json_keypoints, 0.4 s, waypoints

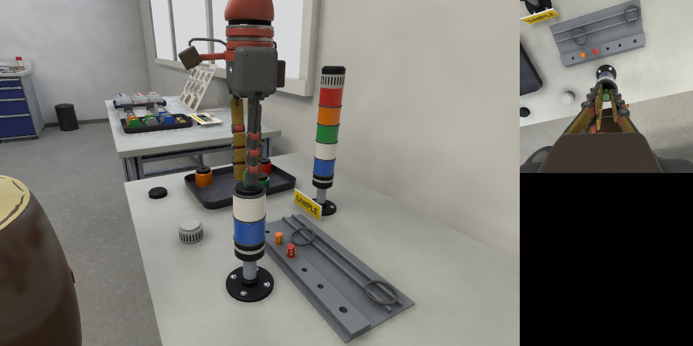R 414 -266 230, -1 0 -100, -56 -83 0, 15. Camera 93 -549 405, 71 58 -39, 63 -77 1
{"arm": {"points": [415.2, -266.1, 349.7, 424.2, -251.0, 229.7, 404.5, -280.1, 229.7]}}

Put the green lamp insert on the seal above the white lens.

{"arm": {"points": [415.4, -265.4, 352.0, 427.2, -246.0, 232.0, 401.7, -283.5, 232.0]}}
